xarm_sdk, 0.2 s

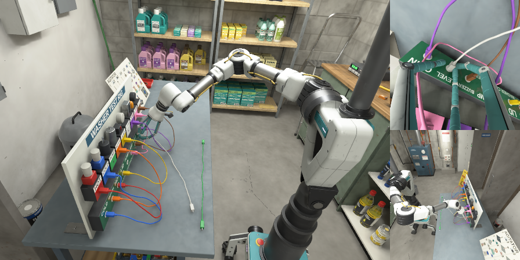R 774 -237 80, 51 9 -85, -18 98 0, 17, tips 0 -34 197, 7 2 199, -3 2 199. Base. Camera 395 642 783, 10 -81 -57, -99 -16 6
arm.set_servo_cartesian([774.4, -236.8, 79.6, -179.9, 31.3, -169.7])
arm.set_gripper_position(84)
arm.move_thumb(0.0, -34.4, 196.8)
arm.move_index(6.7, 2.1, 199.5)
arm.move_middle(-2.9, 2.4, 198.7)
base.move(0.0, 0.0, 0.0)

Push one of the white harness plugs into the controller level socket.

arm.set_servo_cartesian([775.3, -238.5, 79.0, -179.8, 31.3, -169.7])
arm.set_gripper_position(81)
arm.move_thumb(0.0, -36.4, 196.8)
arm.move_index(3.3, 1.2, 198.5)
arm.move_middle(-2.9, 1.4, 195.7)
base.move(0.0, -0.1, 0.0)
